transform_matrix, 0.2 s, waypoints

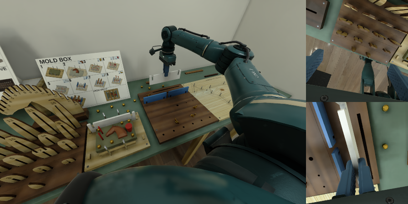R 552 -411 138, 1 0 -100, 99 -17 1, 7. L 438 325 298, 0 0 -100, 0 -100 0, 110. Base. Head -31 43. Camera 100 -43 440, 62 -38 -68, -52 -85 0
right matrix: 0.172 0.985 0.005 0.552 0.985 -0.172 -0.001 -0.411 0.000 0.006 -1.000 0.138; gripper: 0.007
left matrix: 1.000 0.001 0.000 0.438 0.001 -1.000 0.000 0.325 0.000 0.000 -1.000 0.298; gripper: 0.110
base: 0.000 0.000 0.000
head: -0.549 0.750

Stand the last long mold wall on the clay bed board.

right matrix: 0.175 0.985 0.001 0.496 0.985 -0.175 0.001 -0.305 0.001 0.000 -1.000 0.147; gripper: 0.000
left matrix: 1.000 0.001 0.001 0.438 0.001 -1.000 0.000 0.325 0.001 0.000 -1.000 0.298
head: -0.548 0.750
